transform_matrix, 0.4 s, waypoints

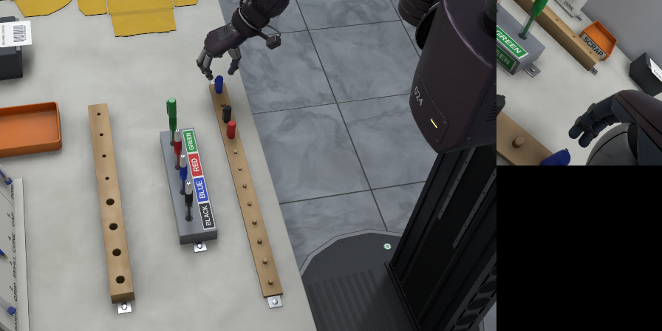R 380 -357 67, 0 0 -100, 100 -5 0, 32, tips 13 17 104, 20 61 106, 5 61 105, -9 33 55, -18 33 50. Base. Camera 670 664 1146, -21 -57 -80, -96 27 6
matrix: 0.052 0.999 -0.005 0.380 0.999 -0.052 0.000 -0.357 0.000 -0.005 -1.000 0.067; gripper: 0.032; thumb: 0.013 0.017 0.104; index: 0.020 0.061 0.106; middle: 0.005 0.061 0.105; ring: -0.009 0.033 0.055; little: -0.018 0.033 0.050
base: 0.000 0.000 0.000

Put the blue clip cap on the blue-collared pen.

matrix: 0.052 0.999 -0.004 0.381 0.999 -0.052 0.000 -0.357 0.000 -0.004 -1.000 0.067; gripper: 0.033; middle: 0.005 0.062 0.105
